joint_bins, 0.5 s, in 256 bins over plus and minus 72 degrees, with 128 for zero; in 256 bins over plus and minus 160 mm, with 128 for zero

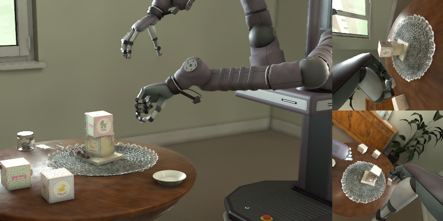R joints -34 13 -31 118 -44 19 37, 604 -239 374, 0 0 -100, 100 0 0, 114, tips 15 -24 137, 21 109 141, 4 109 141, -13 110 136, -28 111 118. L joints 39 85 65 100 -135 36 -13, 761 27 184, 68 12 -72, -17 99 0, 0, tips 17 -33 122, 17 -50 123, 7 -36 74, -9 -33 64, -22 -33 58. Torso joints 373. Camera 1570 1552 604, -50 -84 -22, -86 51 1

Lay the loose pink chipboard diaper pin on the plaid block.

128 128 128 128 128 128 128 255 128 128 128 128 128 128 128 128 128 128 128 128 128 128 128 101 128 125 104 151 122 111 1 128 128 128 128 128 128 128 128 128 128 128 128 128 128 128 127
